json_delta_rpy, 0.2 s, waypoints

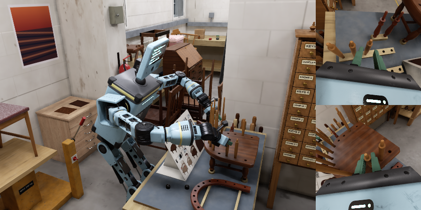R 728 -145 1019, 45 68 -58, 84 -55 0, 16. L 575 361 897, 71 -28 -64, -36 -93 0, 30. Base. Camera 890 -1379 1755, -40 83 -39, 91 42 -2

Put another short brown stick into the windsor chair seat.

{"right": {"position": {"x": 0.2, "y": 0.1, "z": -1.8}, "rotation": {"roll": 0.6, "pitch": -0.4, "yaw": 0.0}, "grip": 0.00}, "left": {"position": {"x": 18.7, "y": -7.3, "z": -11.7}}, "base": {"forward": -0.5, "left": -0.3, "turn_left": 0.0}}
